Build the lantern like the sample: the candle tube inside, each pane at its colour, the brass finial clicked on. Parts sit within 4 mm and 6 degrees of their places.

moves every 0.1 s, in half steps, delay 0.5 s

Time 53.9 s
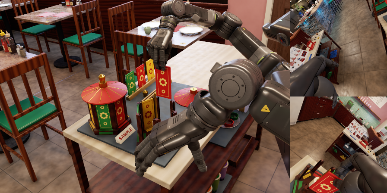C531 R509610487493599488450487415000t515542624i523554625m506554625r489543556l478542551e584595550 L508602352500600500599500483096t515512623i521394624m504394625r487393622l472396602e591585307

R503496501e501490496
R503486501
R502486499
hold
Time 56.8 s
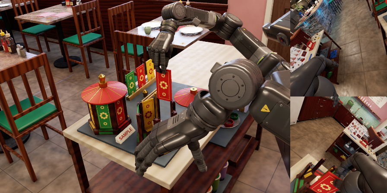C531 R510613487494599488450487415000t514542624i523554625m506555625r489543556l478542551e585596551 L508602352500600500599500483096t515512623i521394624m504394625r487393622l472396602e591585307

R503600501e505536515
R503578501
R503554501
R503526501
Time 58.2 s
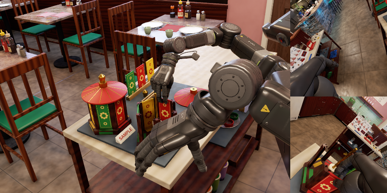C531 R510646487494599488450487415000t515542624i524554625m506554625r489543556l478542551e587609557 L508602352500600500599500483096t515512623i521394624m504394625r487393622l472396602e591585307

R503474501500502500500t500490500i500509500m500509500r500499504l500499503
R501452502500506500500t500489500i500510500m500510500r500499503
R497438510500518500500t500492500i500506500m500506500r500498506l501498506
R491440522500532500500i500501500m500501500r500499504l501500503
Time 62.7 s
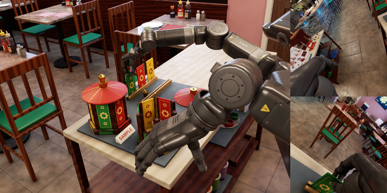C531 R470651564494600505417492556004t515536624i524554625m506555625r490540566l478539560e572604546 L508602352500600500599500483096t515512623i521394624m504394625r487393622l472396602e591585307

R522430465501492502500i494477488m498479487r500500497e523462500
R535434442501488502500r500500497l500500498e537460509
R545436421500486500500r500500497l500500498e542462511
R552442411500482500500i494477487r500500497l500500498e545468514
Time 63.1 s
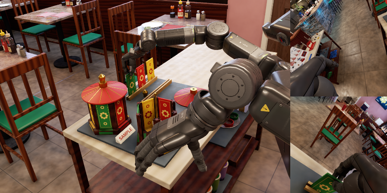C531 R470650564494600505417492556000t515538623i524552625m506553624r490540565l479539559e572604545 L508602352500600500599500483096t515512623i521394624m504394625r487393622l472396602e591585307

R553442408501482502500e542468511
R553444408501482502500r500501497l500501498e539472508
R551444409500482500500e532472502
R553446408500482500500e527474499
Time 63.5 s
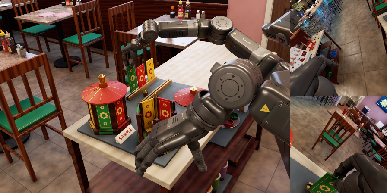C531 R472639559492600505416491553000t515539623i524552625m506552624r490540562l479540556e576597546 L508602352500600500599500483096t515512623i521394624m504394625r487393622l472396602e591586307

R551444409498482501500r500501499l500501498e526472495
R553442406499482503500
R553446408500482500500
R554450405500482500500r500502499
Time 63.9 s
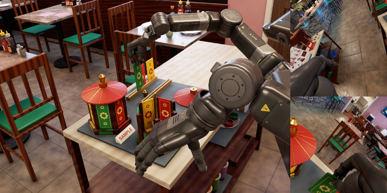C531 R482627540490599505410489542000t515539623i523552625m506552624r490540558l478540553e585591548 L508601352500600500599500483096t515512623i521394624m504394625r487393622l472396602e591585307

R554456405500482500500
R556464403501482502500e514470485
R557474400501482502500
R556484398499482503500e497486486
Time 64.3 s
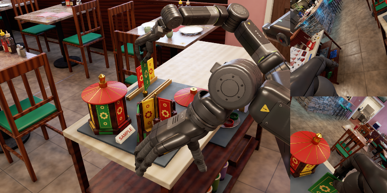C531 R491616522489599503406489531000t515539623i523552625m506552624r490541557l478542551e590586547 L508602352500600500599500483096t515512623i521394624m504394625r487393622l472396602e591585307

R557492400498482501500e489492487
R553498406500482500500
R550502411500484500500
R543512426500486500500
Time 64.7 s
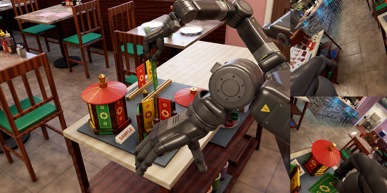C531 R502608503488599503403488519000t515539623i523552625m506552624r490543556l478542551e593581545 L508602352500600500599500483096t515512623i521394624m504394625r487393622l472396602e591585307

R533516447498490501500
R518512473
R508506491
hold
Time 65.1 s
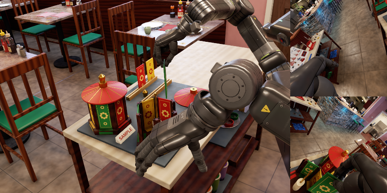C531 R512606483486599501401486507000t515539623i523552625m506552624r490543556l478542551e592578542 L508602352500600500599500483096t515512623i521394624m504394625r487393622l472396602e591585307

hold
hold
R501500504499500503500
R499502504497500505500
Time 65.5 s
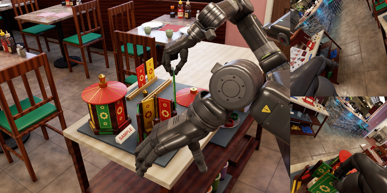C531 R518608472486599500401486501000t515539623i523552625m506552624r490543556l478542551e590576539 L508602351500600500599500483096t515512623i521394624m504394625r487393622l472396602e591585307

R499506504e493516511
R501510504496502501500e489518510
R501516504498502501500e490516508
R501516502
R503512501
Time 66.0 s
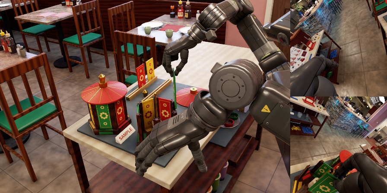C531 R518609471485599500401485501000t515539623i523552625m506552624r490543556l478542551e590576539 L508602351500600500599500483096t515512623i521394624m504394625r487393622l472396602e591585307

R503504501
hold
hold
R501530502
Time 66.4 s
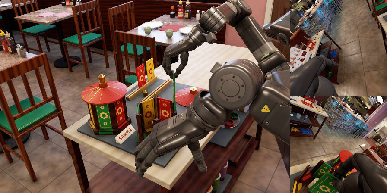C531 R518612472484599498401484502000t515539623i523552625m506552624r490543556l478542551e589578541 L508602352500600500599500483096t515512623i521394624m504394625r487393622l472396602e591585307

R501564504
R501594504
R501602504e483528512
R503604501e480528509
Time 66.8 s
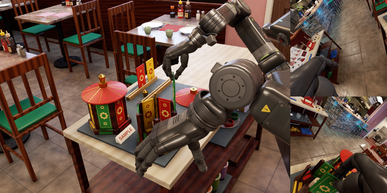C531 R518613471484599499401484502000t515539623i523552625m506552624r490543556l478542551e589579541 L508602352500600500599500483096t515512623i521394624m504394625r487393622l472396602e591585307

R503598501e477530508
R503578501e477530508
R501554502e484518503
R501526502e492508501
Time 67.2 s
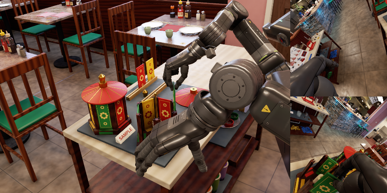C531 R518626472484599499401484502000t515539623i523552625m506552624r490543556l478542551e587583543 L508602352500600500599500483096t515512623i521394624m504394625r487393622l472396602e591585307

hold
hold
Rt506540475m498479486
hold
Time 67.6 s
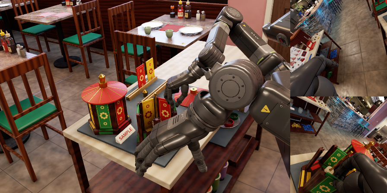C531 R518644472484599498401484501000t515539623i523552625m506552624r490543556l478542551e582588545 L508602352500600500599500483096t515512623i521394624m504394625r487393622l472396602e591586307

Rt503522491i497488495m499489494
Rt501500500i500500501m500499500
R501496502t500499500i500501500m500501500
Rt500499499i500501499m500501499
Rt500499499i500502499m500502499
R503498501t500499500i500503500m500503500
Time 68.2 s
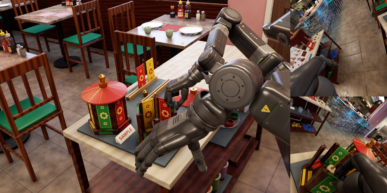C531 R518646472484599498401484502000t515539623i523552625m506552624r490543556l478542551e581589545 L508602352500600500599500483096t515512623i521394624m504394625r487393622l472396602e591585307

R503486501t500492501i500510500m500510501r500498504l500499503
R503462501t500492501i500510500r500499504
R496440518500506500500t500495501m500507500r500498507l501498506
R486430547499512498500l501499503
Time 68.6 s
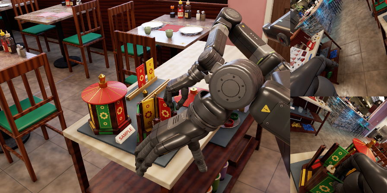C531 R518646472484599498401484502003t515536623i523554625m506554625r490543556l478542551e581589545 L508602352500600500599500483096t515512623i521394624m504394625r487393622l472396602e591585307

R476444578499518496500m500501500r500500503l500500503
R466468600499518496500r500500502l500500502e541516533
R464494612499518498500r500500502e538526536
R461504617501516497500e531534534
